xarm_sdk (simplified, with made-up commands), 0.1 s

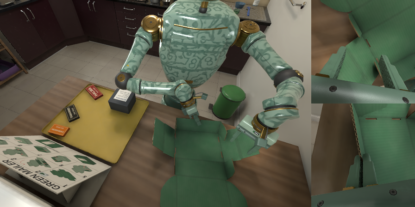R 447 42 52, 37 54 -76, 90 0 44, 3. L 609 165 163, 11 -10 -99, -68 -74 0, 60. Base. Camera 876 -161 702, -64 -4 -77, -8 100 2
right.set_servo_cartesian([446.9, 42.0, 52.0, 149.8, -29.0, 105.9])
right.set_gripper_position(21)
left.set_servo_cartesian([609.0, 165.2, 162.7, 179.9, -8.4, -42.5])
left.set_gripper_position(465)
base.move(0.0, 0.0, 0.0)

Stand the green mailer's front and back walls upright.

right.set_servo_cartesian([446.9, 41.9, 50.1, 150.3, -28.5, 105.8])
right.set_gripper_position(1)
left.set_servo_cartesian([637.7, 166.9, 145.0, 184.8, -7.2, -68.2])
base.move(0.1, -0.1, 0.0)
